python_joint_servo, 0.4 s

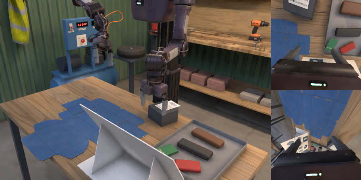R joints 79 32 -97 108 -51 -22 49, 465 28 289, 27 40 -87, -90 -22 -38, 110. L joints 10 5 18 87 11 -97 -30, 477 386 169, 0 0 -100, 0 100 0, 110. Torso joints 945. Base. Camera 1174 979 666, -64 -65 -41, -71 70 1
right.servo_j([1.370, 0.551, -1.700, 1.879, -0.884, -0.375, 0.853])
right.gripper.move(0.110)
left.servo_j([0.169, 0.083, 0.322, 1.511, 0.201, -1.698, -0.530])
left.gripper.move(0.110)
torso.move(0.945)
base.move(0.000, 0.000, 0.000)

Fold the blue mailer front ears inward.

right.servo_j([1.650, 0.573, -1.898, 1.891, -1.017, -0.112, 1.043])
left.servo_j([0.169, 0.082, 0.322, 1.507, 0.201, -1.693, -0.531])
torso.move(0.946)
